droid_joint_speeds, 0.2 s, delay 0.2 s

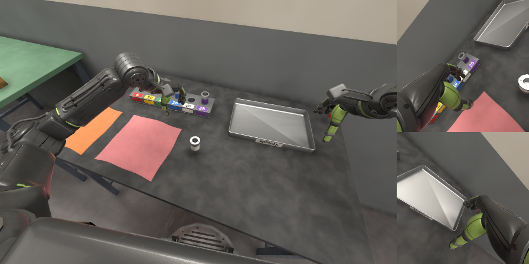R joints 73 71 -64 121 -119 79 -127, 472 -309 177, 1 -1 -100, 100 -9 1, 96, tips 15 -12 123, 21 106 124, 4 106 125, -13 107 122, -28 104 102. L joints 56 46 -47 110 58 -77 21, 516 175 133, 2 0 -100, -88 47 -2, 62, tips 15 -9 124, 24 -85 125, 6 -85 125, -10 -40 66, -21 -39 60. Torso joints 430. Base. Head 10 52. Camera 97 12 542, 61 10 -79, 17 -99 0

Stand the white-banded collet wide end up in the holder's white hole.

[0.00, 0.00, 0.00, 0.00, 0.00, 0.00, 0.00, 0.00, 0.000, 0.000, 0.000, 0.000, 0.000, 0.000, 0.000, 0.000, 0.000, 0.000, 0.000, 0.000, 0.000, 0.000, 0.000, -0.04, -0.13, -0.11, 0.41, 0.13, -0.07, -0.11, 0.33, 0.000, 0.000, 0.000, 0.000, 0.000, 0.000, 0.000, 0.000, 0.000, 0.000, 0.000, 0.000, 0.000, 0.000, 0.000, 0.000, 0.000, 0.000, 0.00, 0.00, 0.00]
